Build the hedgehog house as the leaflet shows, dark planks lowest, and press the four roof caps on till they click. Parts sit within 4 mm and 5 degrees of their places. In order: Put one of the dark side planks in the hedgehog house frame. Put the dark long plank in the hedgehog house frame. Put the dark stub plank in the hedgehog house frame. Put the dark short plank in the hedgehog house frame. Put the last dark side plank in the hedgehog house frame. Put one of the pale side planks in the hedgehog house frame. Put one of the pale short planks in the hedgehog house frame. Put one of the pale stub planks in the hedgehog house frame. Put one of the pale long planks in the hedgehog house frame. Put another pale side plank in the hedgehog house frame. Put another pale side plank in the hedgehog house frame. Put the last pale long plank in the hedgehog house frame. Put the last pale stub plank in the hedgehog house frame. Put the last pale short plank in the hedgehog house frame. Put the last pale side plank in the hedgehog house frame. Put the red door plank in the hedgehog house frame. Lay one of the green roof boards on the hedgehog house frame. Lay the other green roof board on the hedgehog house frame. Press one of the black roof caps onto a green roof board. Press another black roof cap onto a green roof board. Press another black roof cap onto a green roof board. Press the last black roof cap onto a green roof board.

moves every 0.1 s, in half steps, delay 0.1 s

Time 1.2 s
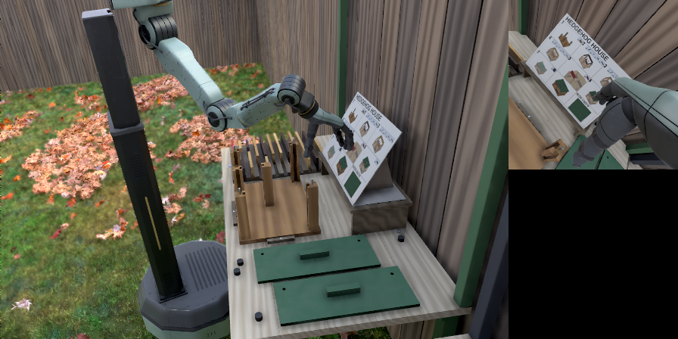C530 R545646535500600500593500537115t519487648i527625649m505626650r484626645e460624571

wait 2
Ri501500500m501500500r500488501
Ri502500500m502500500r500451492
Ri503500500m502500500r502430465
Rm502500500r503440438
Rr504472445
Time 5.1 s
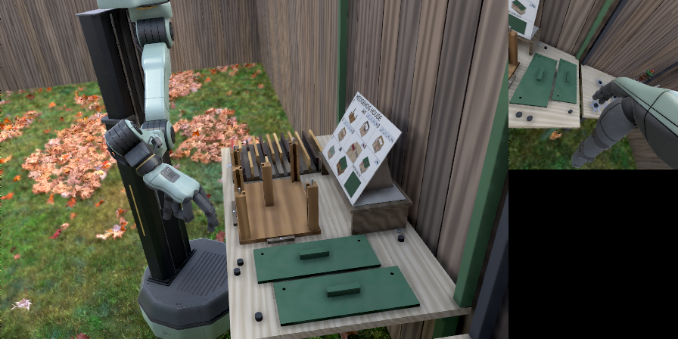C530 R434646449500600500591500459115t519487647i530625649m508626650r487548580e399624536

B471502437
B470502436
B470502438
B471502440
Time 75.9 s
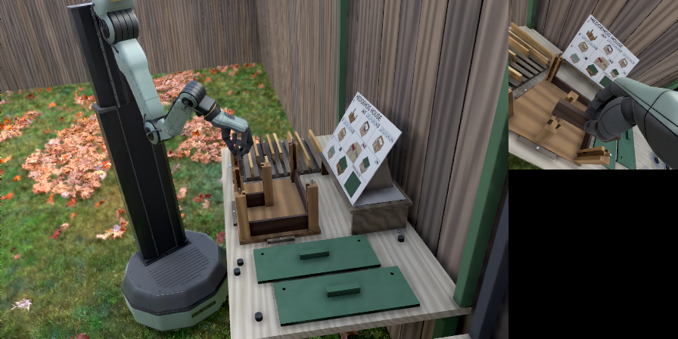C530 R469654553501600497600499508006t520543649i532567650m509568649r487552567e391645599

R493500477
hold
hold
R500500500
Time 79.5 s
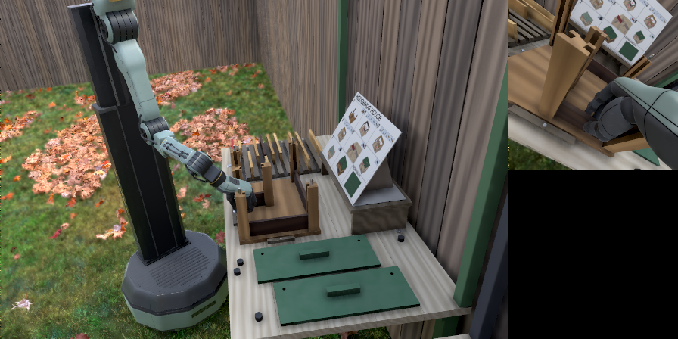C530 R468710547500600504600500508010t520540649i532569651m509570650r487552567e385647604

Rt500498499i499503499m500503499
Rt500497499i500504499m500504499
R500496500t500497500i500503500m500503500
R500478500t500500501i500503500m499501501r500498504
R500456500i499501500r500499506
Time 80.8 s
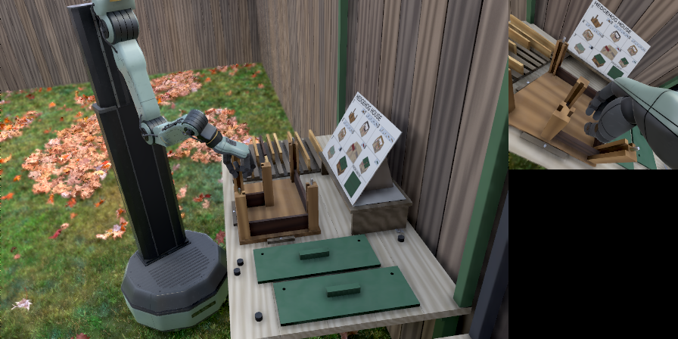C530 R470672560502600504600498508014t519539648i531573650m508573650r487549580e384648609

R514486607500500498500
R515496609501500496500
R515500609
R515502609503498496500
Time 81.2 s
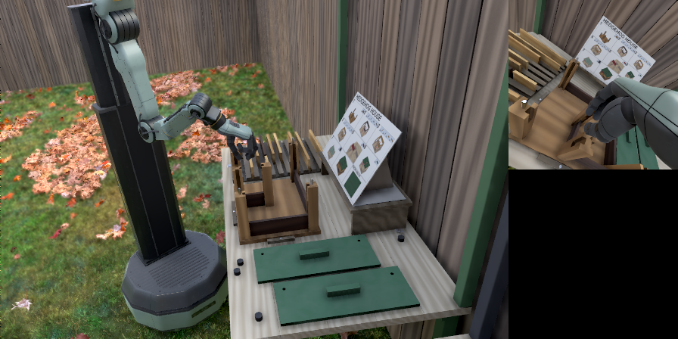C530 R473669581503600503600497508014t519539648i531573650m508573650r487549580e379650617

R516504607501498496500
R516506607501500496500
R514514607501498496500
R514526605501498496500
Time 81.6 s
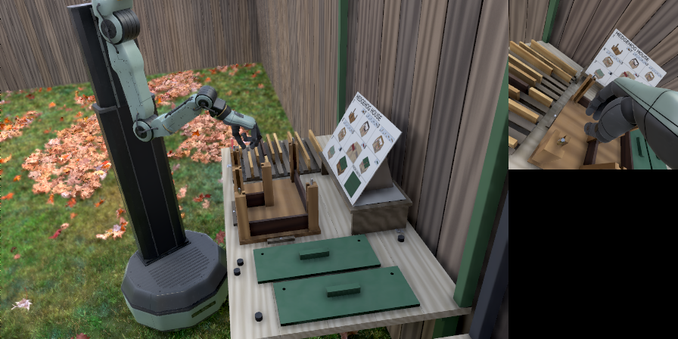C530 R477670608506600502599494509014t519539648i531573650m508573650r487549580e369651624

R514536603501500496500
R512540601501500494500
R513542599
R515544599503498496500
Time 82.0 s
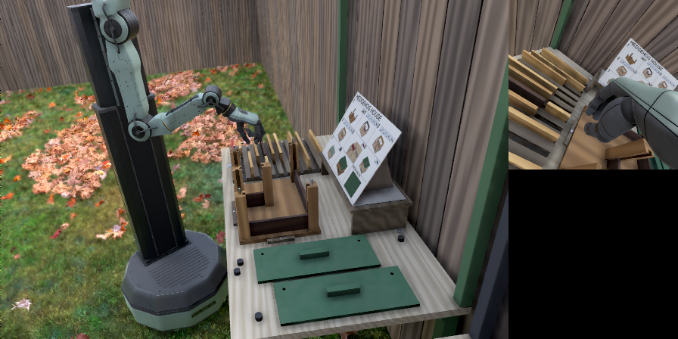C530 R480676628508600502599492509014t519539648i531573650m508573650r487549580e365651625

R515544599501498496500
R515542599
R514542601501500496500
R514544601
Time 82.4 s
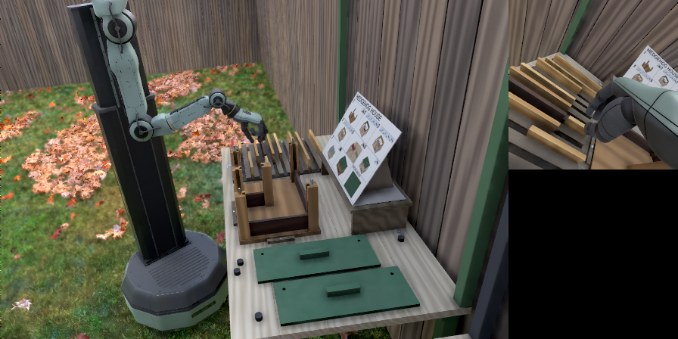C530 R483686650510599501599490510014t519539648i531573650m508573650r487549580e366651624

R514544601503498496500
R515544599501498496500
R515546597501500496500
R514548589501500496500
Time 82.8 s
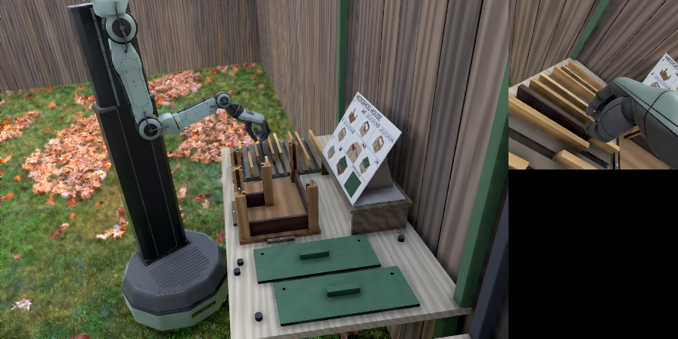C530 R486695673513599501599487510014t519539648i531573650m508573650r487549580e373651627

R509554564
R505556535
R504546515
R502534502
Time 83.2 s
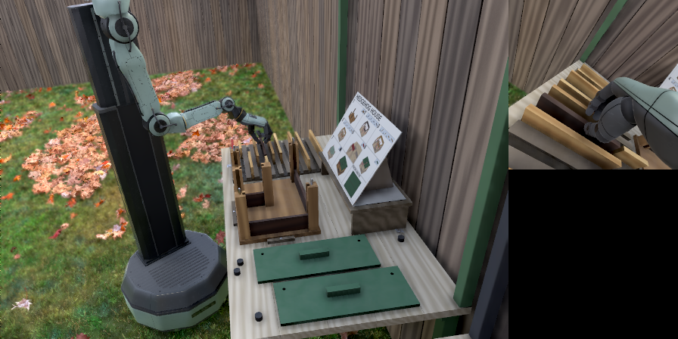C530 R488708688514599501598486510014t519539648i531573650m508573650r487549580e380650632

R500518500
hold
hold
hold
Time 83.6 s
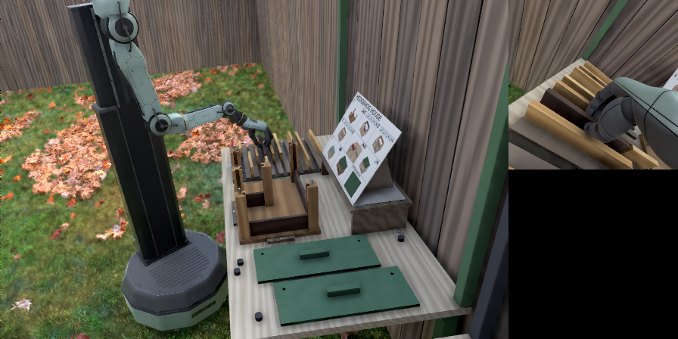C530 R489711688515599501598485510014t519539648i531573650m508573650r487549580e380650632

hold
R500502498t500502501i500496500m500496500
Rt500504500i500494500m500495500
Rt500505500i500494500m500494500
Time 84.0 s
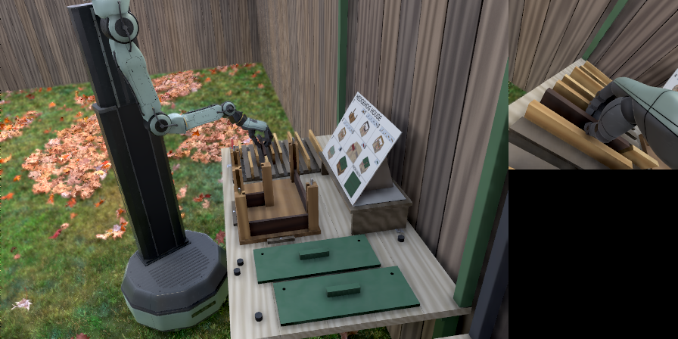C530 R489711688515599501598485510014t519540649i531572650m508573650r487549580e380650632

R500504500t500501500i499499500m500494500
Rt501512497i498494498m499495498r500500499
Rt502523492i498489496m499492495r500500496
Rt504533486i497485493m499488492
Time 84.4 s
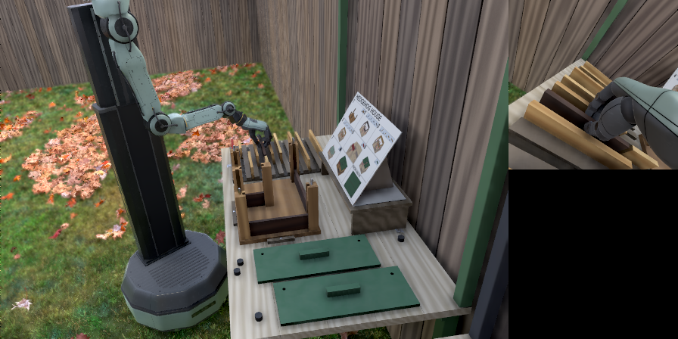C530 R489711688515599501598485510008t519541649i530568650m508568650r487549579e380650632

Rt504531487i497486494r500500496
Rt504531487i497484493m499486493r500500497
R500494500i497484494r500500497e500488500
R500476500r500500497e500472500
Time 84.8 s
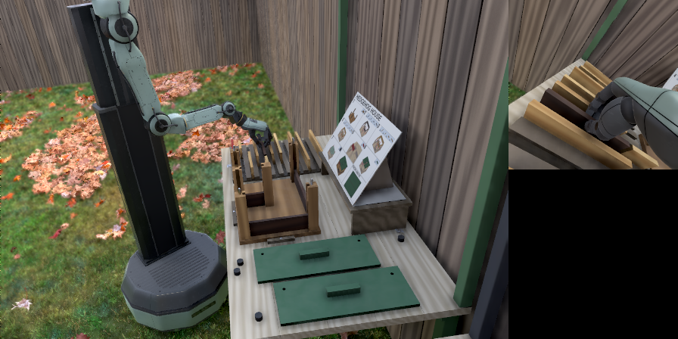C530 R489711688515599501598485510006t520543649i531568650m509568649r487549574e380649632

R502460502r500501497e500462500
R500454500e500460500
R500460500r500501497e498460500
R500474500e500468500
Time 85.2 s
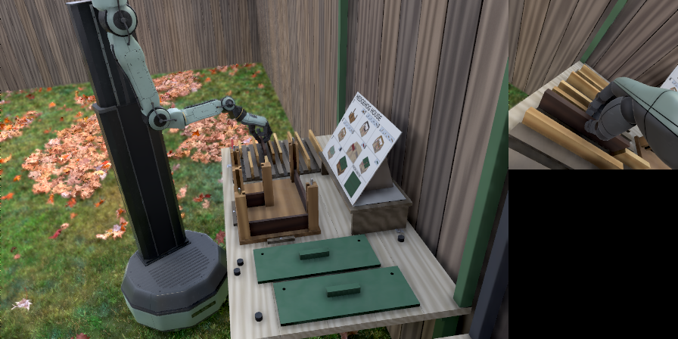C530 R489703688515599501598485510006t519543649i530568650m509568649r487550571e380640632

R500490500
R500498500r500501498
hold
hold
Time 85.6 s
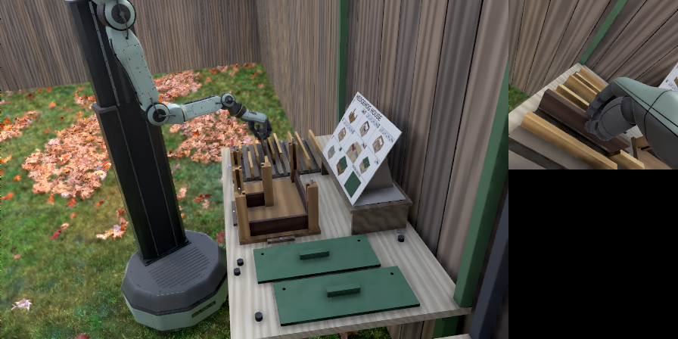C530 R489701688514599501598486510006t519543649i530568650m509568649r487551568e380638632

hold
hold
R500478498
R499458490500504500500
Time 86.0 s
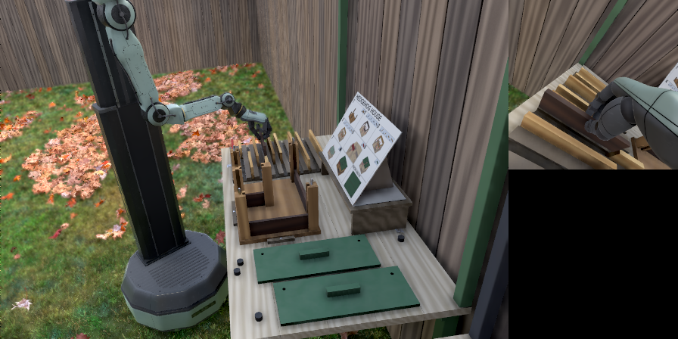C530 R489700688514599501598486510006t519543649i530568650m509568649r487551567e380638632

R500446474500516500500
R502442458502526500500
R503448448502532500500
R502458442500536500500
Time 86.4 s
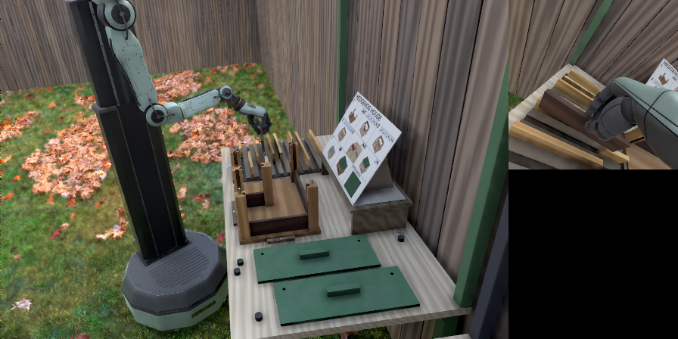C530 R489690683515599501599485499006t519543649i530568650m509568649r487551567e378639631

R502462440500536500500
R504462440500536500500
R504462442500536500500
R504462442500536500500
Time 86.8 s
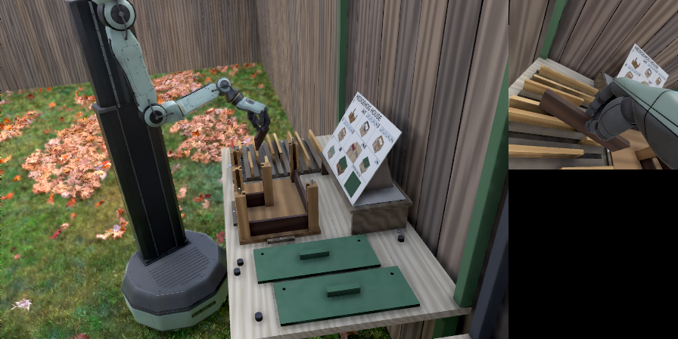C530 R489681670515599498595485473006t519543649i530568650m509568649r487551567e378639630

R504460440500536500500
R502462442500536500500
R502462442500536500500
R504462440498538500500
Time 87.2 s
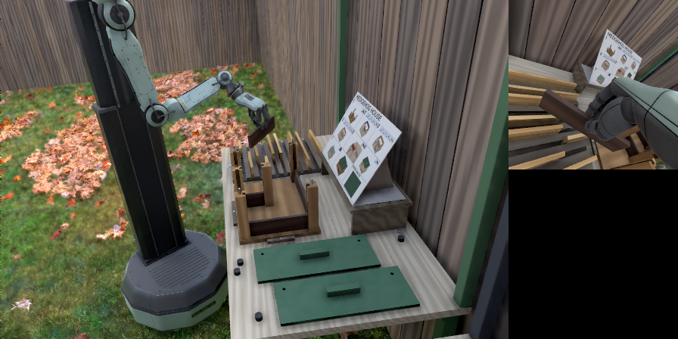C530 R490671655514599495582486445006t519543649i530568650m509568649r487551567e381638631

R504462440498538500500
R504462442500536498500
R504462442500536498500
R502462440498536500500
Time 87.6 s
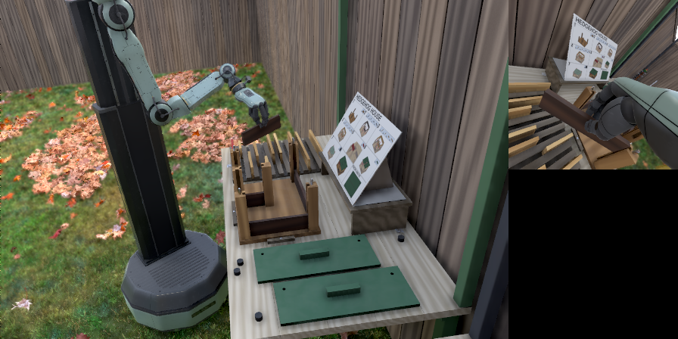C530 R490664643513599493566486426006t519543649i530568650m509568649r487551567e385638632

R502462440498536500500
R504464440500536500500
R504470442500536500500
R504476442498536500500
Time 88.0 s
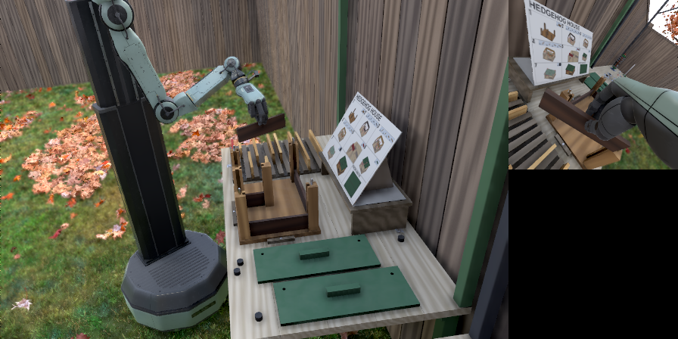C530 R491655628511599489540486410006t519543649i530568650m509568649r487551567e394636634

R504486444498534500500
R503496448500532500500
R502502458500526498500
R502504470498518498500
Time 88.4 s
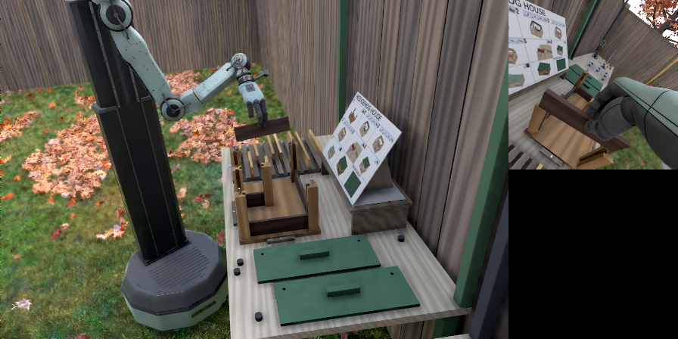C530 R491653616509599487516486402006t519543649i530568650m509568649r487551567e401634633

R500502484498510500500
hold
hold
hold
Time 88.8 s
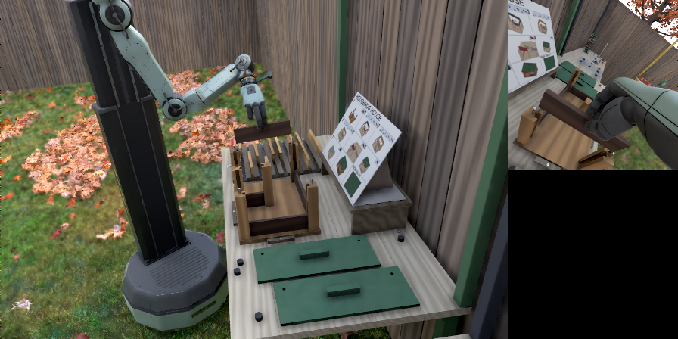C530 R492653613508599486510485402006t519543649i530568650m509568649r487551567e402633633

R500516498504500499500
R500530498506500497500
R498532498505500497500
R500530500502500498500
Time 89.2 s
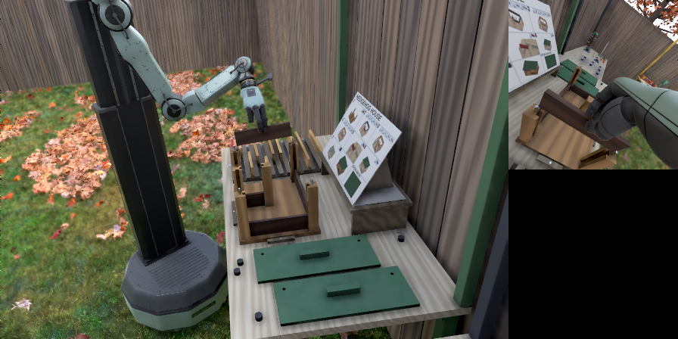C530 R492658613510599489510488401006t519543649i530568650m509568649r487551567e399634632

R500526500
R498520500
R494512499
R492508499
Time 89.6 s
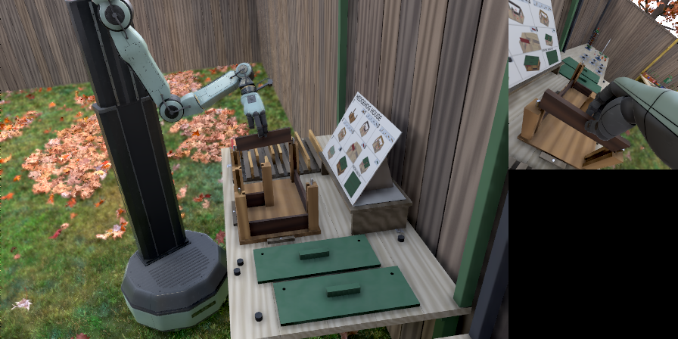C530 R491663613510599489509488401006t519543649i530568650m509568649r487551567e398635631

R498508500499500504500
R504510501499500508500
R506514501499500510500
R506518501499500508500
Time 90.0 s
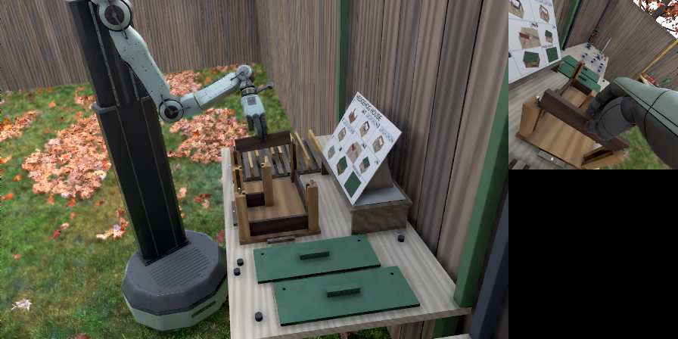C530 R491665613506599489510488401006t519543648i530568650m509568649r487551567e400634632

R504520501
R504518501
R502512500
hold
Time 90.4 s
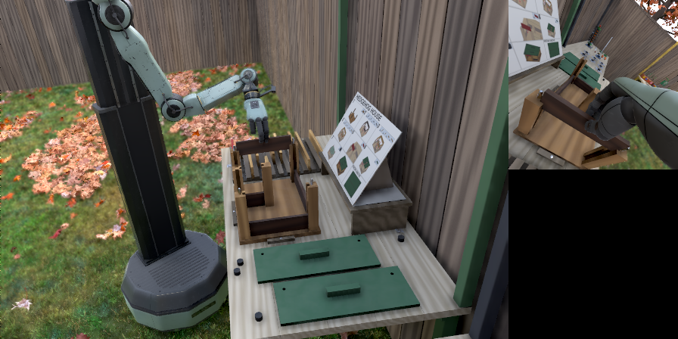C530 R492669613503599488510488401006t519543649i530568650m509568649r487551567e400634632

Rt503530488i498485494m497485493r500501500
hold
R500502500
R500522500m500486494
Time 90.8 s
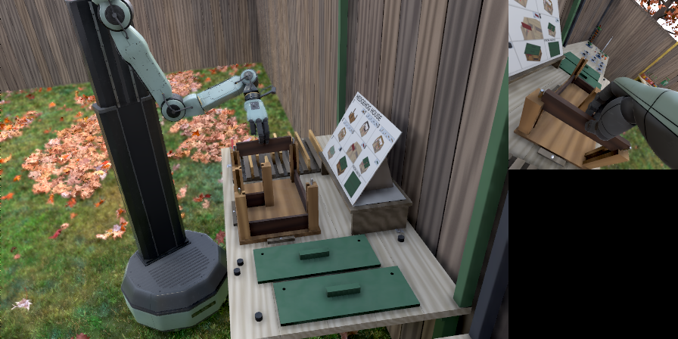C530 R492670613504599488510488401006t519543649i531568650m507568650r487552567e400634632

R500546500
R500568500
R500584500
R500594500
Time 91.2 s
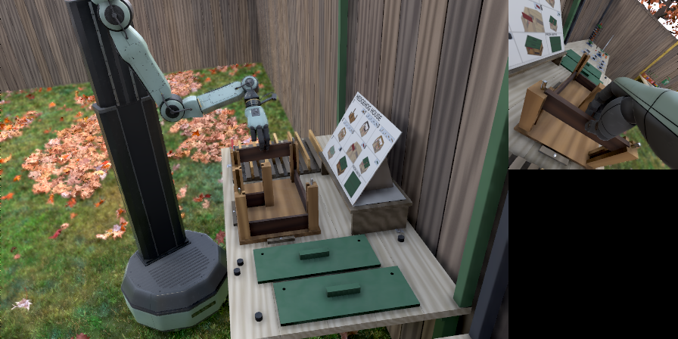C530 R492682613503599488510488401006t519543649i531568650m508568650r487552567e399634631

R500594500
R500586500
R500576500t502523491i498489496m499489495
R500558500t501508498i499496499m499496499
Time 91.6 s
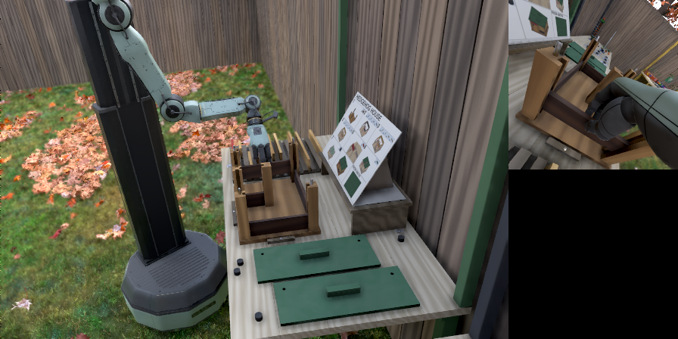C530 R492702613503599488510488401006t519543649i531568650m508568650r487552567e401634632

R502538500t500499500i500501500m500501500
R500518500502500500500
Ri500501500
Rt500500499i500501500m500501500
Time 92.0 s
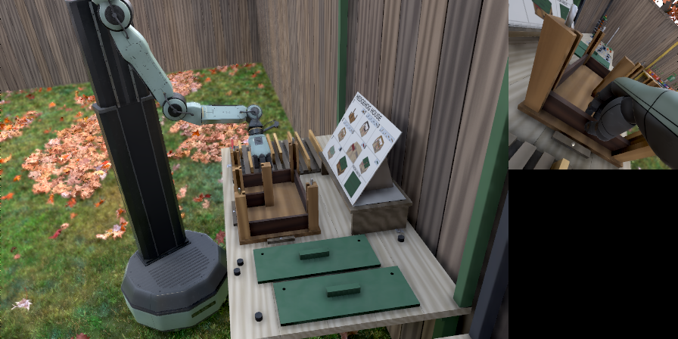C530 R492710613503599489510489401010t519541649i531570650m508570650r487552567e402633632

Rt500498500i500503500m500503500
R500500500t500496500i500504500m500504500
Rt500497500i500503500
R500490502t500499500m500501500r500498505
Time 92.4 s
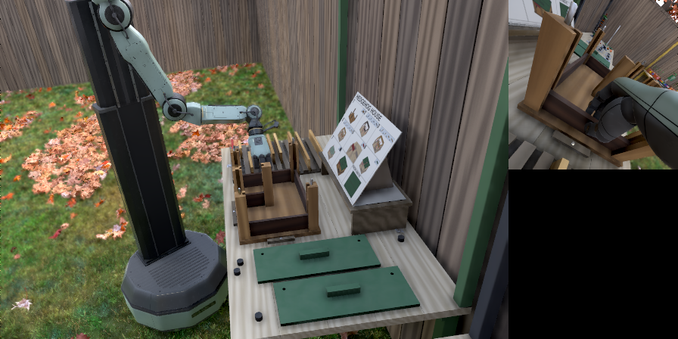C530 R492710613503599489510489401017t519538649i531573651m508574650r487552567e402633632

R500472502500498500500t500501500r500498506
R502460512500492500500i499499499r500499506
R506458531500482500500r500499507
R510466548500472500500r500499506
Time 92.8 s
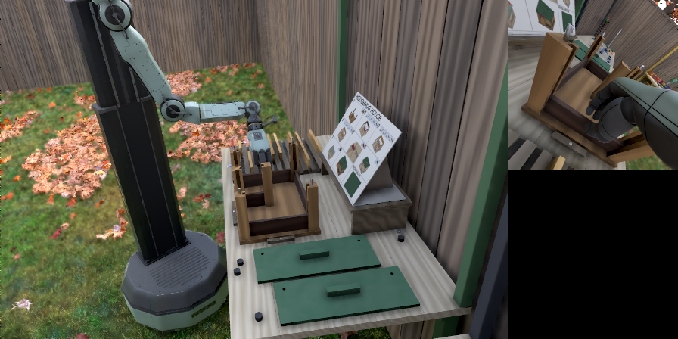C530 R493702617504599489517489402015t519539649i531573650m508574650r487550575e399634632

R510484556500466502500r500499505
R512496560500466502500
R512502560502464500500
R512502560502464500500
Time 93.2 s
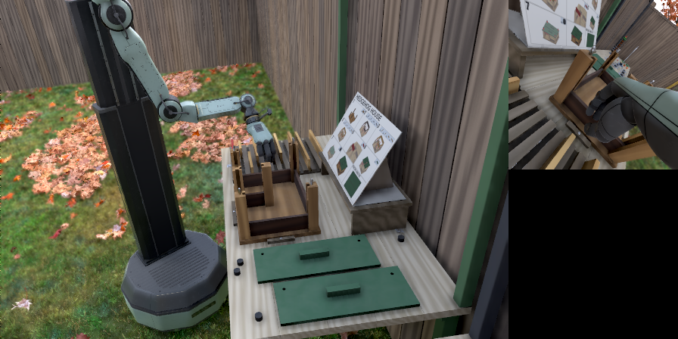C530 R495700628505599490539489409015t519539649i530573650m508574650r487549579e396635633

R510502560502464500500
R512502562502464500500
R512502560502464500500
R512502560502464500500
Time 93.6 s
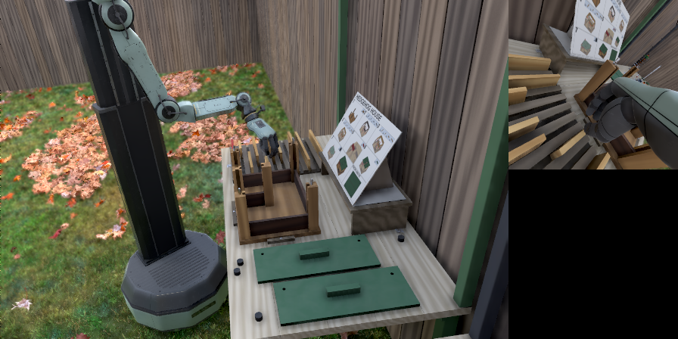C530 R498700644507599493566490426015t519539649i530573650m508574650r487549580e392636635

R512504560502464500500
R510504560502464500500
R510502560502464500500
R512502560502464500500
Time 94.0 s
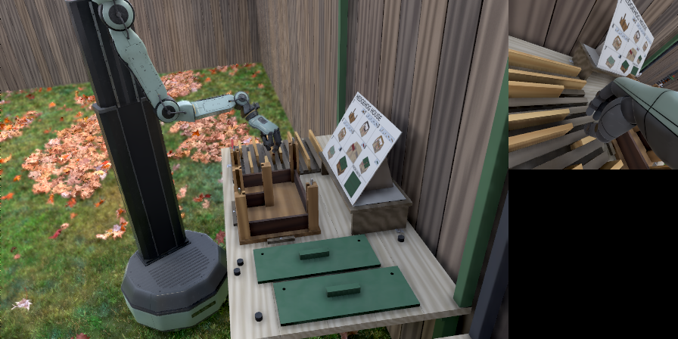C530 R501701658508600495584491447015t519539649i530573650m508574650r487549580e391636636

R512502560502464500500
R512502560502464500500
R512502558502464502500
R512502558500464502500
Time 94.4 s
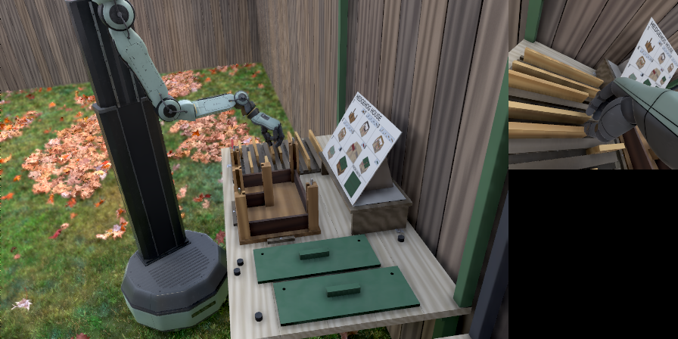C530 R504702671508600498596492472015t519539649i530573650m508574650r487549580e393635637

R512502560500464500500
R512504560502464500500
R512508560502466500500
R511518552502470500500
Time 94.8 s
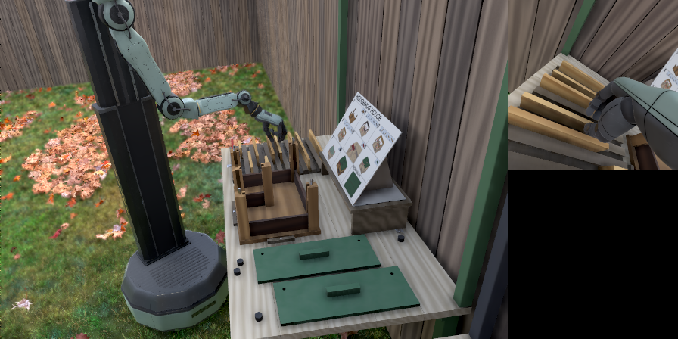C530 R506703685508600499600492500015t519539649i530573650m508574650r487549580e397634640

R507534535502478500500
R505542519502488500500
R501538506
R500524502502498500500
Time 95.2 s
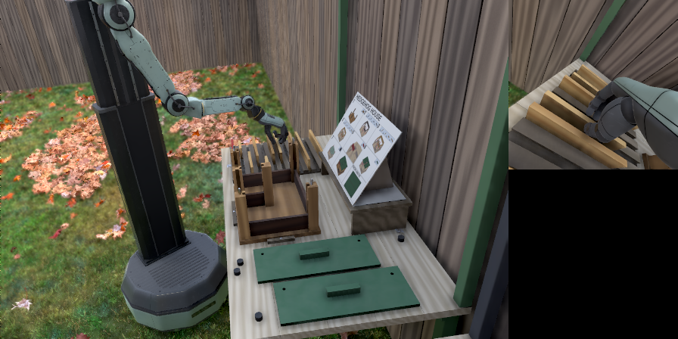C530 R508710691507600501599493511015t519539649i530573650m508574650r487549580e401632642

hold
R500502498500500500500
R500500498
hold
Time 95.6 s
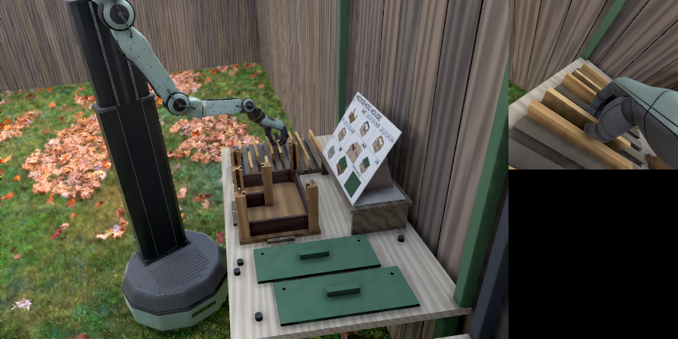C530 R508712691507600501599493511015t519539649i530573650m508574650r487549580e402632643

Rt500503500i500498500m500496499
Rt500505500i500496500m500494499
R500502500t500505500m500494500
Rt501500500i500496500m499500500
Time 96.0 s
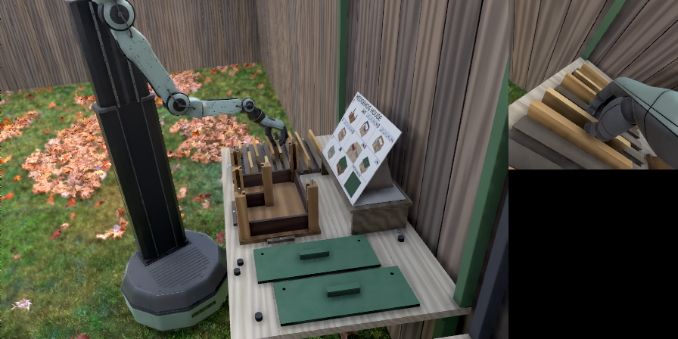C530 R508712691507600501599493511009t519541649i531570650m509570650r487549580e402632643

Rt501506499i500499500m499498499
Rt502517494i499494498m499493496r500500497
R498494500t503528489i498489495m499488494
R498480500t503529488i497486494m499486493r500500496
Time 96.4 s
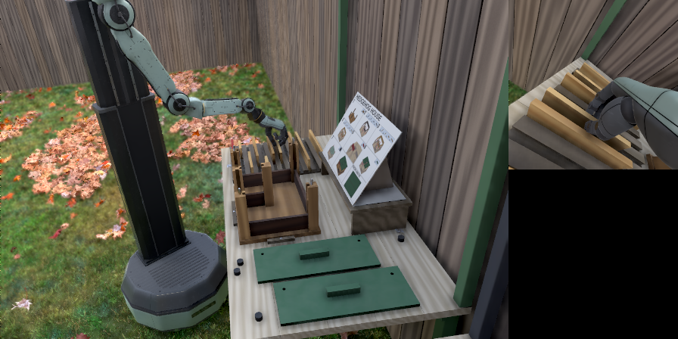C530 R507712691507600501599493511006t519544648i531570650m508570650r487549577e401632643

R500462500m499485493r500500497
R500446498500502500500r500500497
R500434488500508500500r500500497
R496424473500516500500r500500497
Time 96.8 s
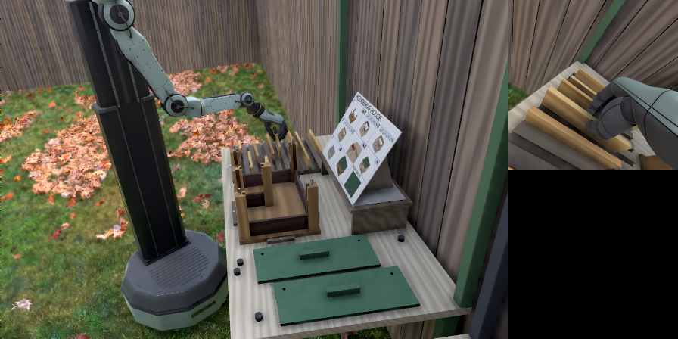C530 R507701689508600501599492509006t519544648i530569650m507569649r487549573e399633641

R492426458500524500500r500501497
R489440446502532500500r500501497
R488454438502536500500
R489460436500536500500i498486494r500501497
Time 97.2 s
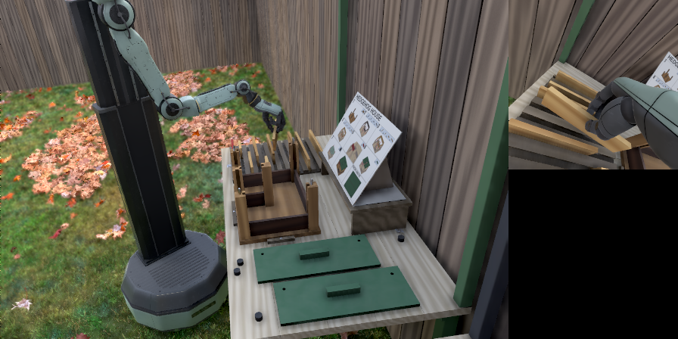C530 R505688680508600501599492489006t519544648i530569650m507569650r487550570e395635639

R488462438500536500500
R488464438500536502500
R488464438500538502500
R488462438500538500500
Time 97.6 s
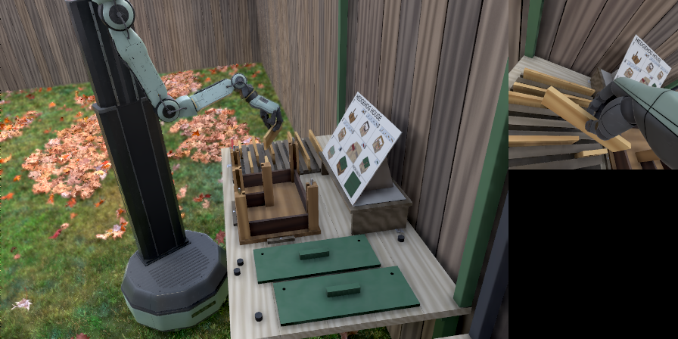C530 R503680666508600500593493463006t519544648i530569649m507569650r487551568e392636636

R488462438500536500500
R489464436500536500500
R489464436500536500500
R489462436498538500500
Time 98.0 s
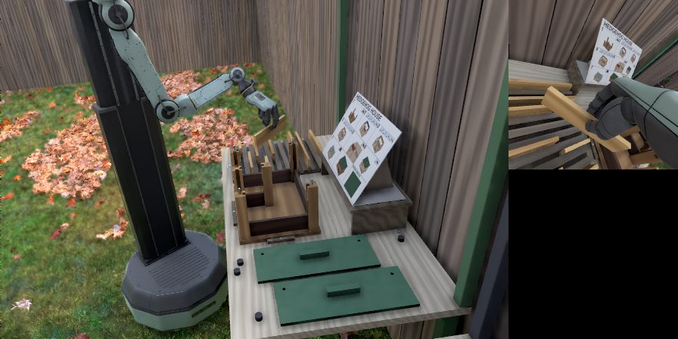C530 R499670650508600499576493436006t519544648i530569649m507569649r487551568e392636635

R488462438498538500500
R488464438500536500500
R488462438500536498500
R488462438500538500500
